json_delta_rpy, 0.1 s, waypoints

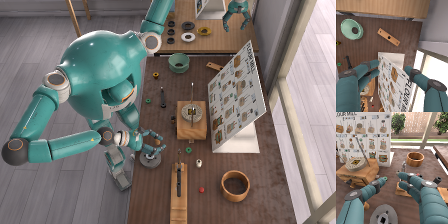R 468 -11 190, 42 77 -48, 88 -48 0, 28, tips 0 -23 145, 12 22 147, -12 22 147. L 264 610 353, 1 0 -100, 63 78 1, 54, tips 0 36 145, 12 -35 146, -12 -35 147. Base. Camera 1019 -359 1221, -50 36 -79, 62 78 -3

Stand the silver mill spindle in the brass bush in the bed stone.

{"right": {"position": {"x": 1.1, "y": -27.8, "z": -55.3}, "rotation": {"roll": 8.9, "pitch": -5.2, "yaw": -5.8}, "thumb": {"thumb_x": 0.0, "thumb_y": -0.4, "thumb_z": 0.0}, "index": {"index_x": 0.0, "index_y": -0.5, "index_z": -0.3}, "middle": {"middle_x": 0.0, "middle_y": -0.3, "middle_z": -0.1}}, "left": {"position": {"x": 0.0, "y": 0.4, "z": -1.2}, "rotation": {"roll": 0.1, "pitch": 0.0, "yaw": 0.6}, "thumb": {"thumb_x": 0.0, "thumb_y": 0.8, "thumb_z": 0.2}, "index": {"index_x": 0.0, "index_y": 0.3, "index_z": 0.0}, "middle": {"middle_x": 0.0, "middle_y": 0.1, "middle_z": 0.1}}, "base": {"forward": -0.1, "left": 0.0, "turn_left": 0.0}}
